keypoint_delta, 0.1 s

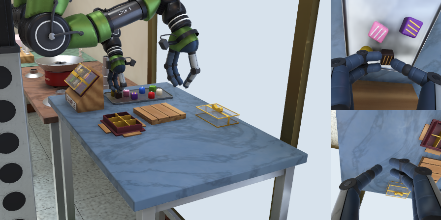R 54 289 1048, 0 100 0, -75 0 66, 12, tips 0 -15 145, 12 14 147, -12 14 147. L -181 461 1484, 1 100 -1, 51 -2 -86, 14, tips 0 16 129, 12 -15 131, -12 -15 131. Base. Camera 490, 1 34 94, 100 -2 0

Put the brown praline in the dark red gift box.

R500500500497500503503500497t500500500i500500500m500500500 L501479497497501504502501497t500498499i500503499m500503499 B500500500
